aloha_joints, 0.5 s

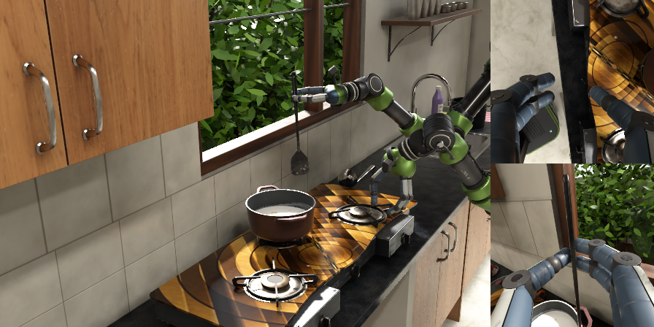R joints -29 33 97 31 -48 68, 738 144 1281, 98 21 -5, 21 -98 0, 0, tips 0 -8 144, 12 8 146, -12 8 146. L joints 35 4 135 39 -99 130, 460 393 1055, 28 14 -95, 84 -51 17, 41, tips 0 30 146, 12 -28 147, -12 -28 146. Torso joints 648. Base. Camera 431 1804 1638, 26 -91 -32, -96 -26 -4
[0.618, 0.071, 2.358, 0.677, -1.722, 2.263, 0.32, 0.000, 0.030, 0.146, 0.012, -0.028, 0.147, -0.012, -0.028, 0.146, -0.513, 0.583, 1.701, 0.547, -0.841, 1.193, 0.00, 0.000, -0.008, 0.144, 0.012, 0.008, 0.146, -0.012, 0.008, 0.146, 0.648, 0.000, 0.000, 0.000]

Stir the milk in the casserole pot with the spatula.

[0.609, 0.067, 2.373, 0.670, -1.726, 2.270, 0.32, 0.000, 0.029, 0.146, 0.012, -0.029, 0.147, -0.012, -0.028, 0.146, -0.507, 0.576, 1.716, 0.551, -0.846, 1.195, 0.00, 0.000, 0.014, 0.133, 0.012, -0.013, 0.135, -0.012, -0.014, 0.134, 0.648, 0.034, 0.094, 0.000]
